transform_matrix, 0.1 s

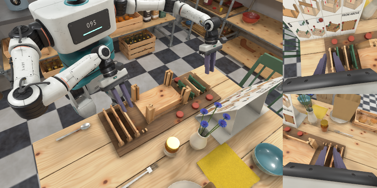R 436 -80 188, 57 -4 -82, -7 -100 0, 27. L 576 450 152, 33 -9 -94, -27 -96 -1, 27. Base. Camera 774 -357 801, -43 47 -77, 73 68 1
right matrix: 0.819 -0.070 0.570 0.436 -0.055 -0.998 -0.042 -0.080 0.571 0.003 -0.821 0.188; gripper: 0.027
left matrix: 0.904 -0.269 0.332 0.576 -0.255 -0.963 -0.087 0.450 0.343 -0.006 -0.939 0.152; gripper: 0.027
base: 0.000 0.000 0.000

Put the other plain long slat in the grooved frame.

right matrix: 0.803 -0.209 0.557 0.426 -0.170 -0.978 -0.121 -0.105 0.570 0.002 -0.821 0.168
left matrix: 0.904 -0.267 0.333 0.575 -0.254 -0.964 -0.085 0.450 0.343 -0.008 -0.939 0.152
